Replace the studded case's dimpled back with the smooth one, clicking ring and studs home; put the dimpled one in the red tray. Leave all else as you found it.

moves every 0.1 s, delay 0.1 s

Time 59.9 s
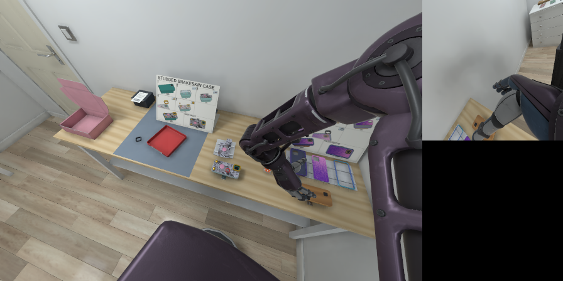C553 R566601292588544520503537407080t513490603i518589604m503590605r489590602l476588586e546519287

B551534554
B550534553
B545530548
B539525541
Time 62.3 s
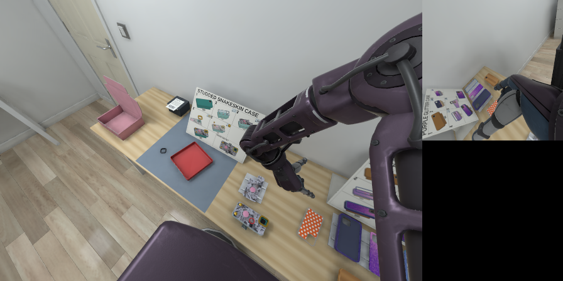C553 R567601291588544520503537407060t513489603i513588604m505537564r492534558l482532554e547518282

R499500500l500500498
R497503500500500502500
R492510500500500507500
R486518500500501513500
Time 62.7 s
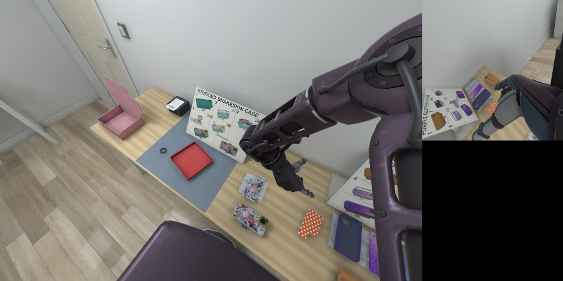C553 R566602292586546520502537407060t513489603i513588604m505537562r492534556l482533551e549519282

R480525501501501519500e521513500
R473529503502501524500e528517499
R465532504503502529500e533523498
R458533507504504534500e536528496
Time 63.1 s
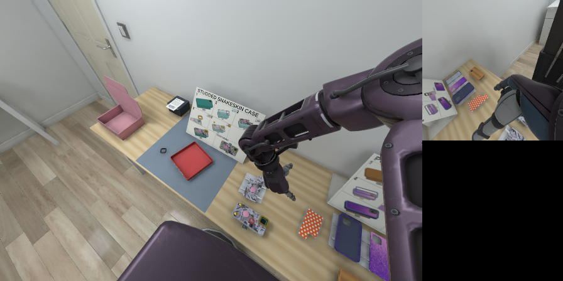C553 R555614293569569520489537408060t513489603i513588604m505537562r492534555l482533551e559527282

R453530510506507538500e540532492
R451524515508509541500e544539487
R454516522511512542500e544545482
R461509530515517543500e546550474
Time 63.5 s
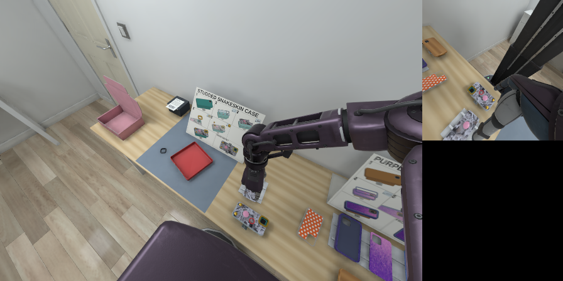C553 R534627298524594524459532414060t513489603i513588604m505537562r492534555l482533551e576543277

R475502537518522542500e545554465
R495498541520526539500e542557456
R514502539521527534500e535557451
R521515525521521526500e524556451
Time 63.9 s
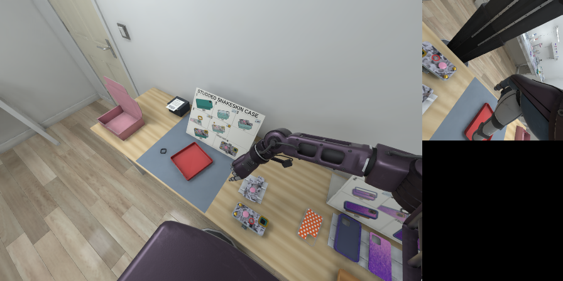C553 R526628315482586548420515442060t513489603i513588604m505537562r492534555l482533551e592567260

R512532505521512519500e512556453
R496545485520504513500e500555458
R485551473520501508500e493553458
R482553465519501504500e488550456
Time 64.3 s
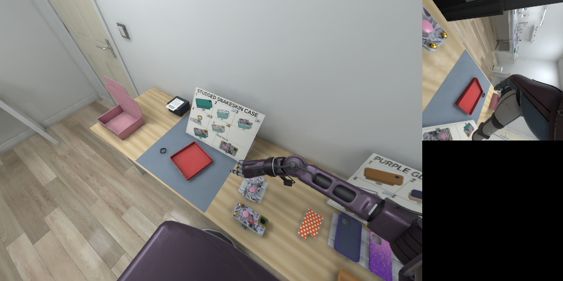C553 R528642316471561573409507458060t513489603i513588604m505537562r492534555l482533551e593590242

R483544465515507504500e486544454
R486526474506520511500e484537453
R495503490494537523500
R511487503482550537500
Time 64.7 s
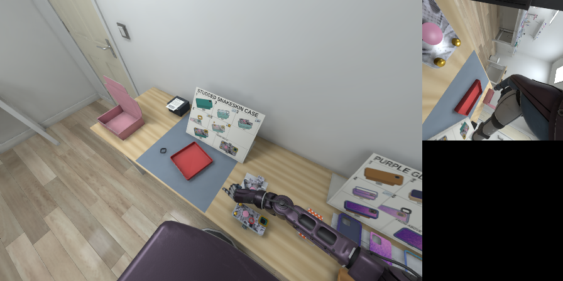C553 R523656305482546587402500480060t513489603i513588604m505537562r492534555l482533551e587606223

R527484506475556545500
R537490498474555547500
R541498488474552546500
R540504479476548542500
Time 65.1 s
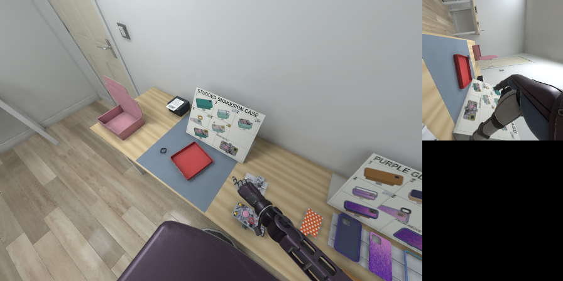C553 R536653304507574567438451561060t513489603i513588604m505537562r492534555l482533551e579612204

R535508472478544537500
R530510468480540534500
R524510466482536530500
R518509467484531525500e488498473
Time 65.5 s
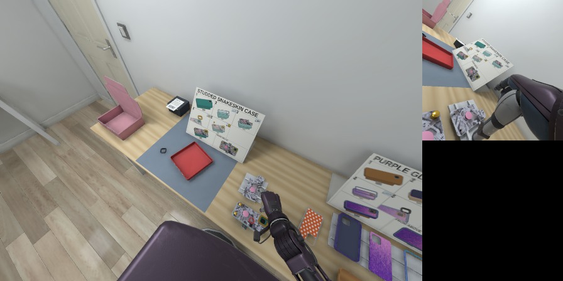C553 R551658290494592538514463592060t513489603i513588604m505537562r492534555l482533551e574612189

R514507469486527521500e489497476
R510505474488522516500e492496482
R507504479491517513500e494496486
R504502485493512509500
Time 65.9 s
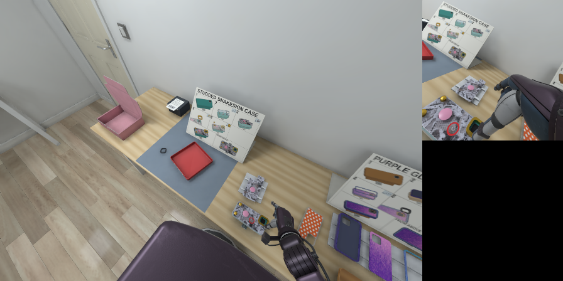C553 R556661276478595524554492584060t513489603i513588604m505537562r492534555l482533551e570611181

R502501491496507505500
R500500497498504502500
hold
hold
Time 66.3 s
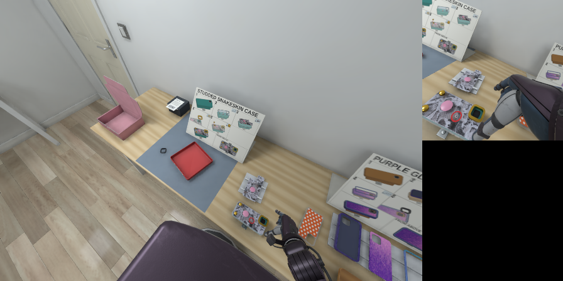C553 R556661272473594521562500578060t513489603i513588604m505537562r492534555l482533551e569610179

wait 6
R499500501
hold
hold
R489505505500493497500t500505501i500495501
R479510509500487494500t500510499i500489495
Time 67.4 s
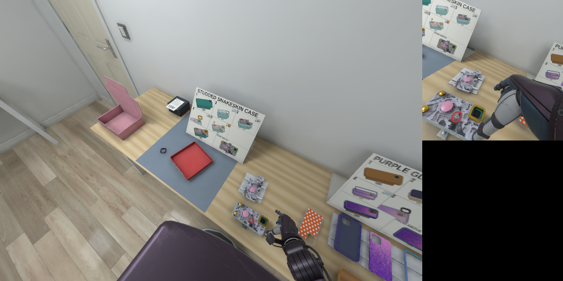C553 R556661272474594521561500579060t513489603i513587604m505537562r492534555l482533551e569611180

R474512512499484493500t500512496i500488492
R472512512499483493500t500513489i500491489
R472513512500482492500t500512488i500491489
R472513511500482492500t500511490i500490493
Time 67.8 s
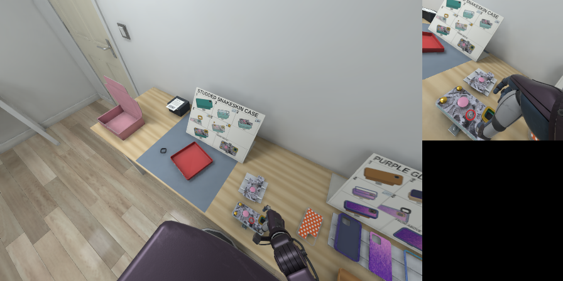C553 R545667277480597514540495592037t513505598i513573597m505537562r492534555l482533551e567616187

R472513511499482493500t501511495i501489496
R472513511499482493500t501509498i501491499
R473513511499482492500t501505500i501495500
R474513510499483493500t500502500i500495500
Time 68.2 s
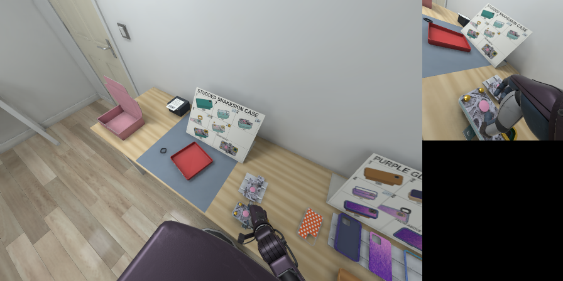C553 R533673281488599509513493599019t514517591i514560591m505537562r492534555l482533551e565620196

R479512508500487495500i500497500
R485511506500491496500t500501500i500498500
R492506503t500503500
Rt500501499i500498499l501500499
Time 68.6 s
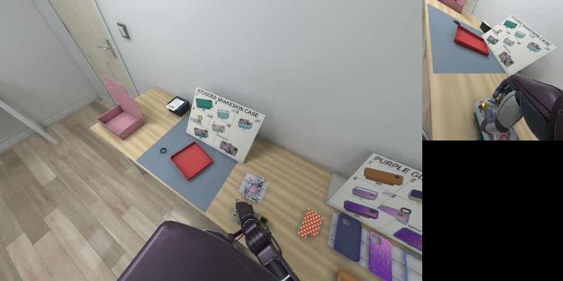C553 R526678284494600507495493600016t514519591i514557591m505537562r492534555l482533551e563622201

Rt500506498i501493498m500500498r500500498l501500498
R499500501t500501499i500498499m500500499r500501500l500500499
Rt501506499i501496499m500500498r500500499l500500499
Rt500499501i499504501m500500501r500500501l500500501
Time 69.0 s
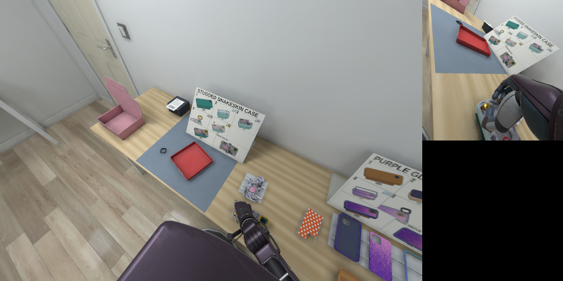C553 R525678284494600507495493600010t514522589i515553590m505537561r492534555l482533549e563622201

hold
Rt500498501
hold
hold
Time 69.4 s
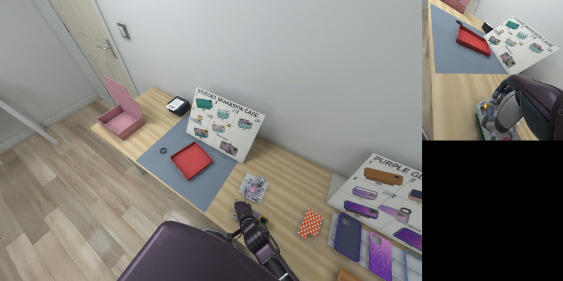C553 R525678284494600507495493600012t514522590i514557591m505537562r492534555l482533550e563622201

R499505500
R499510500
R500511500
R500510500
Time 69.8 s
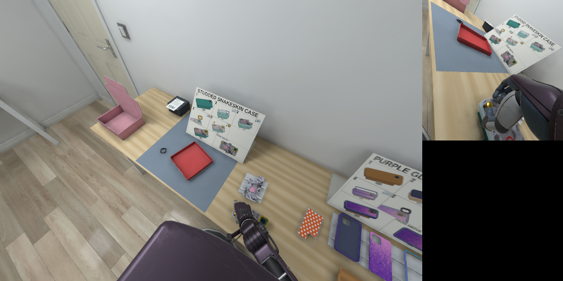C553 R525681284494600507495493600012t514522590i514557591m505537562r492534555l482533550e562622201

R500506500
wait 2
Rt500505500i500496500
hold
Ri500495500
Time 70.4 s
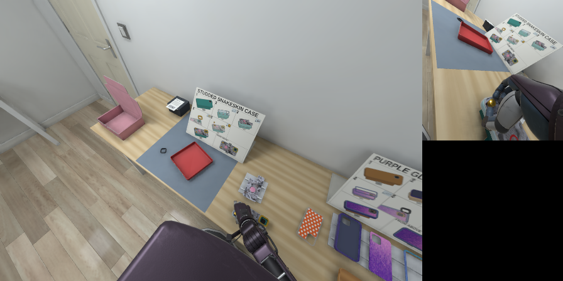C553 R526682284494600507495493600009t514524590i514555591m505537562r492534555l482533550e562622202

Ri500495500
hold
Rt500496500i500495500
Rt501500499i501497498
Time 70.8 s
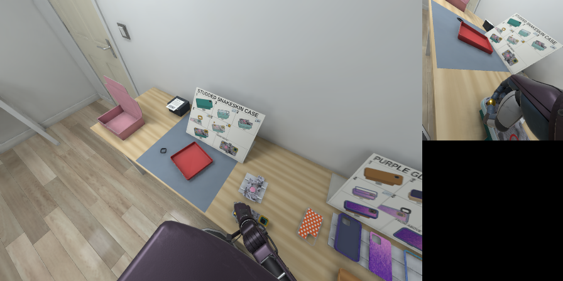C553 R526683284494600507495493600004t514526590i515551592m505537562r492534555l482533550e562622202

Rt501507497i501492495m500500498r500500498l500500498
Rt502514494i503488492m500500497l501500498
Ri503488492r500500497
Rt502514493i503486492m500500497l501500498
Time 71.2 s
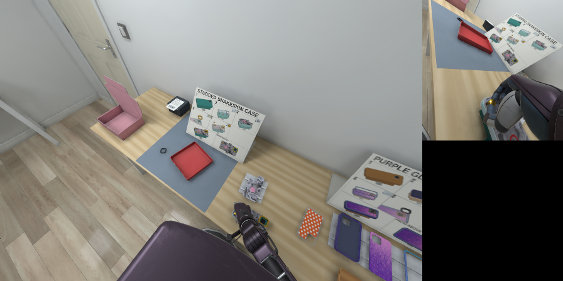C553 R526683284494600507495493600003t515527589i515549591m505537559r492534553l483533548e562622201

Rt502514493m500500497r500500498
R499499500r500500498l500500498
R499497500m500500497r500500498l500500498
R499494500
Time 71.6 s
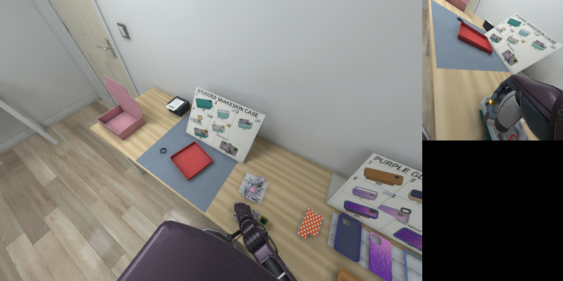C553 R526682284494600507495493600002t515528590i515549591m505537556r492534551l482533546e562622201

R499490500i503486491m500500498r500500498l500500498e507498502
R499492501e506498502
Rt502515492m500501498r500501498l500501498
R499499501
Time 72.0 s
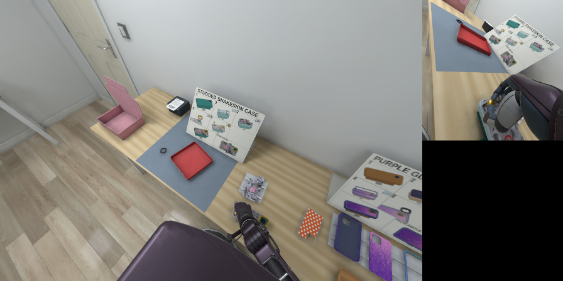C553 R526679284494600507495493600003t515527590i515549591m505537554r492534549l482533544e563621202

hold
hold
Rr499501499l500501499
hold
hold
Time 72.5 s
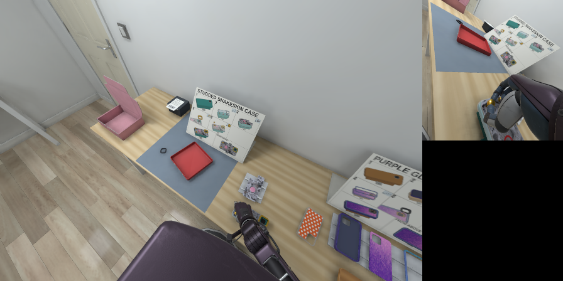C553 R526679284494600507495493600003t514528590i515549591m505538553r491535548l482534543e563621202

R508495496t502512494i502489494r500501499l500501500
R518490491t502510495i502491495
R532493484t501508496i501492496
R542498479t501507496i501493496
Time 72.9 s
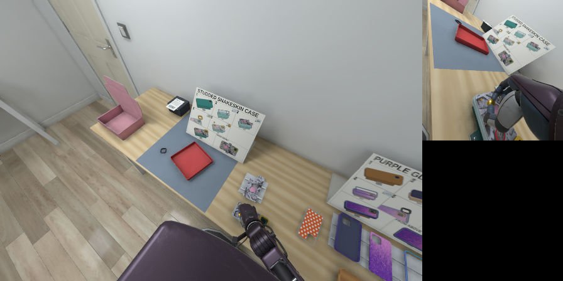C553 R533676280494600507495493600003t514528590i516549591m505538553r491536547l482535543e570617197

R547500476t501506497i500494497
R547500476t501505497
R546500476i501495498
R546501477
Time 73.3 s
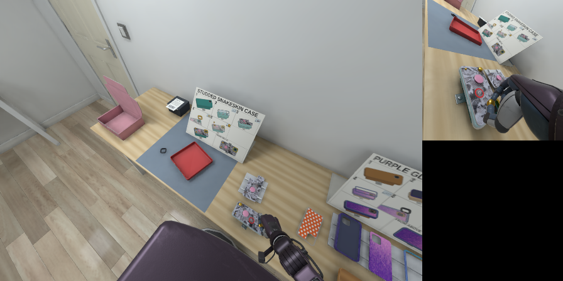C553 R554676269494600507495493600003t515527590i515549591m505538553r491536547l482535543e582605188

R544508478t501505498i501496498
R538516481
R523527488499500499500
R508534496
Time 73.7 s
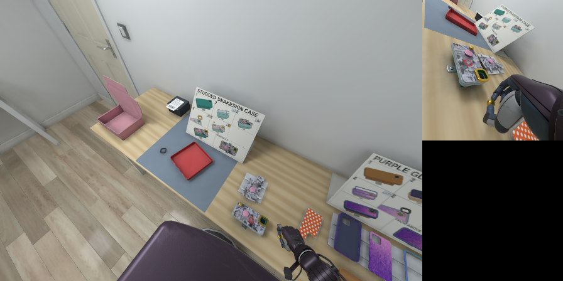C553 R569683261494600507495493600004t515527590i516549591m505538553r491536547l482535543e587599185

R500528500t500504498
R499518501
R499512500
R499508500
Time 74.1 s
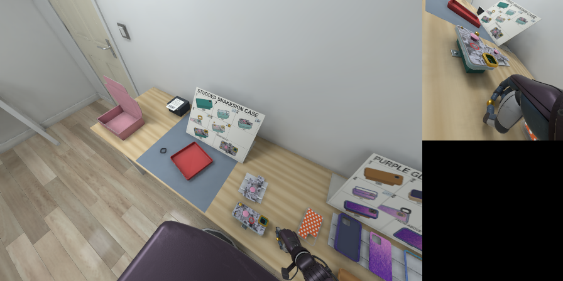C553 R570693261495600506495493600004t515527590i516549591m505538553r491536547l482535543e583604188

R499504500
hold
hold
Rt500502499i500498499
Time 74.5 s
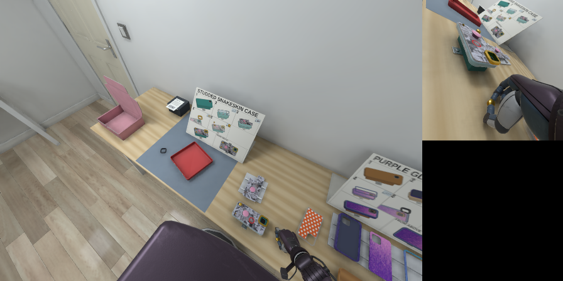C553 R570693261495600506495493600004t514527589i516549591m505538553r491536547l482535543e583605188

R500500501t500500501i500499500
Rt500498500i500502500
R499497501t500495501i500504500
R499487501t499494501i499507500m500499502r500500501l500500501
